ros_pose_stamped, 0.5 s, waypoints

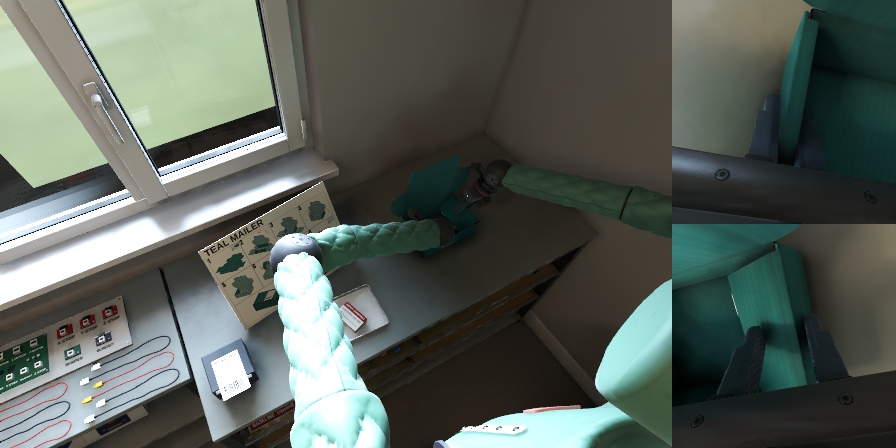R 854 -359 64, 18 27 -94, 21 -95 -24, 35. L 821 -156 25, 57 13 -81, 21 -98 -1, 9. Base. Camera 112 257 1180, 58 -13 -80, -26 -96 -4
right_pose: {position: {x: 0.8537, y: -0.3594, z: 0.0643}, orientation: {x: -0.982, y: -0.091, z: -0.106, w: 0.130}}
right_gripper: {position: 0.0355}
left_pose: {position: {x: 0.8207, y: -0.1564, z: 0.0246}, orientation: {x: -0.947, y: -0.099, z: -0.302, w: 0.036}}
left_gripper: {position: 0.0091}
base: {forward: 0.0000, left: 0.0000, turn_left: 0.000}

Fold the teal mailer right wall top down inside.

right_pose: {position: {x: 0.8630, y: -0.3565, z: 0.0332}, orientation: {x: -0.964, y: -0.101, z: -0.244, w: 0.026}}
right_gripper: {position: 0.0346}
left_pose: {position: {x: 0.8211, y: -0.1577, z: 0.0218}, orientation: {x: -0.942, y: -0.096, z: -0.319, w: 0.033}}
left_gripper: {position: 0.0000}
